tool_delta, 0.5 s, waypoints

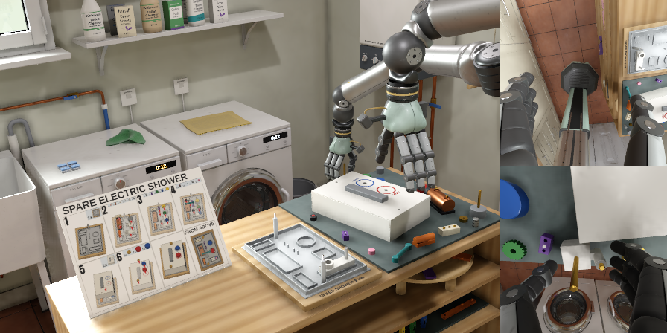R 280 841 1905, -2 100 -2, -75 -2 -66, 73, tips 0 -46 145, 23 45 147, 0 44 147, -23 44 147. L 270 465 1062, 0 100 0, -31 0 95, 126, tips 0 76 145, 23 -74 147, 0 -74 147, -23 -74 147. Base. Camera 903, -2 38 92, 100 6 0

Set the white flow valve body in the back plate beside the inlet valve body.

R500499524500500500489t500508500i500493500m500493500r500493500 L500500500 B500500500
